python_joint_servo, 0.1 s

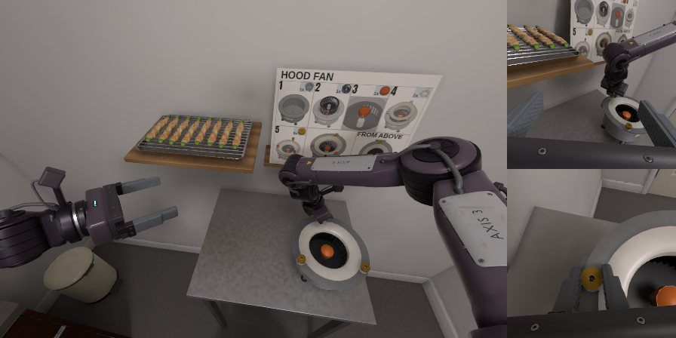R joints 90 17 -124 76 -84 -15 51, 532 -261 161, 11 -57 -82, -98 -20 0, 23. L joints -19 34 45 141 -71 18 -111, 394 196 446, 56 -79 -22, -79 -60 14, 110. Torso joints 920. Base. Head 0 44. Camera 137 2 775, 72 0 -70, 0 -100 0
right.servo_j([1.574, 0.302, -2.165, 1.324, -1.465, -0.259, 0.893])
right.gripper.move(0.023)
left.servo_j([-0.335, 0.597, 0.789, 2.459, -1.247, 0.313, -1.929])
left.gripper.move(0.110)
torso.move(0.920)
base.move(0.000, 0.000, 0.000)
head.move(0.005, 0.768)

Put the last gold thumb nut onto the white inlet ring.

right.servo_j([1.587, 0.192, -2.259, 1.160, -1.467, -0.029, 1.032])
right.gripper.move(0.000)
left.servo_j([-0.338, 0.595, 0.790, 2.459, -1.248, 0.314, -1.932])
torso.move(0.921)
